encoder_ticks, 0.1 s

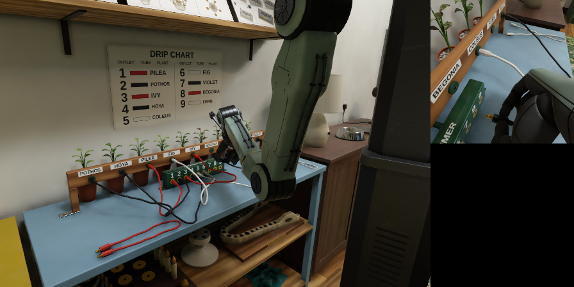R joints 35 7 109 -15 -90 80, 505 -329 860, 47 11 -88, -28 -92 -27, 0, tips 22 41 128, 25 66 130, 8 54 76, -13 52 67. Torso joints 655. Base. Camera -109 573 1263, 56 -78 -28, -81 -59 1
2445,2126,3293,1875,1028,2953,0,22,41,128,25,66,130,8,54,76,-13,52,67,655,0,0,2048

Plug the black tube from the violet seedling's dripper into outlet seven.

2429,2146,3213,1872,1048,2976,0,25,58,119,28,51,121,8,54,75,-13,52,67,655,0,0,2048
